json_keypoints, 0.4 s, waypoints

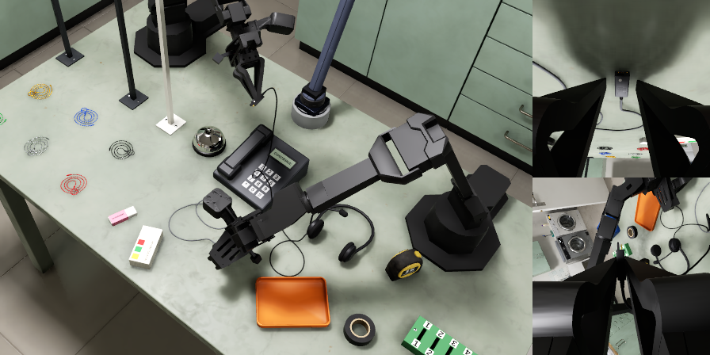R 309 64 337, 34 74 -57, -32 -48 -82, 6. L 458 123 16, 2 -46 -89, 100 0 2, 27. Camera 939 569 1125, -49 -36 -79, -65 75 6
{"right": {"points": [268.0, -25.1, 406.4, 313.4, 70.2, 348.0, 305.2, 57.8, 326.9]}, "left": {"points": [456.3, 177.2, 123.1, 481.7, 122.5, 16.7, 435.1, 122.5, 15.8]}}

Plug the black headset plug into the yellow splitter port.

{"right": {"points": [268.0, -25.1, 406.7, 312.8, 69.2, 346.5, 305.8, 58.7, 328.8]}, "left": {"points": [458.9, 175.4, 145.4, 490.6, 131.8, 34.2, 431.8, 125.7, 35.6]}}
